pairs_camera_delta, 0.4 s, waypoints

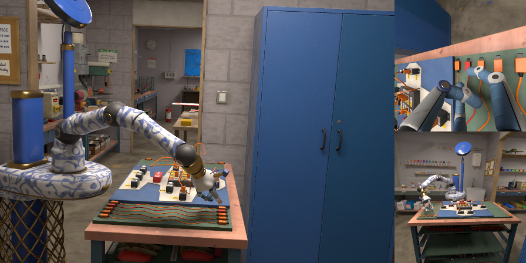R 73 251 1469, 45 68 59, -50 73 -46, 33, tips 0 28 102, 20 11 147, -20 11 147. Base. Camera 555, 4 -99 -15

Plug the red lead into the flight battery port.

position x=+0 y=+4 z=+0 rotation rx=-0.1 ry=+0.0 rz=+0.0 grip=+1 thumb thumb_x=+0 thumb_y=+0 thumb_z=+0 index index_x=+1 index_y=+1 index_z=-1 middle middle_x=+0 middle_y=+0 middle_z=+0 | base forward=+0 left=+0 turn_left=+0.0
